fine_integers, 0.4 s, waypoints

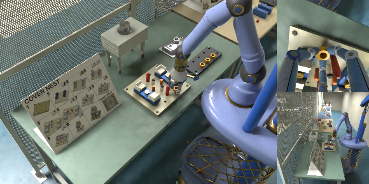R 348 147 53, 0 0 -100, 17 99 0, 22, tips 0 -18 145, 17 10 145, -17 10 146. Base. Camera -167 977 1146, 45 -47 -76, -72 -70 0
34832,14687,5348,2692,31253,2,2207,0,-1804,14518,1683,1004,14537,-1686,973,14578,0,0,0

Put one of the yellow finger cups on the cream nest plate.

34696,14588,4392,2682,31114,159,712,0,-63,13570,-773,-143,13133,789,-416,12933,7,-2,-1
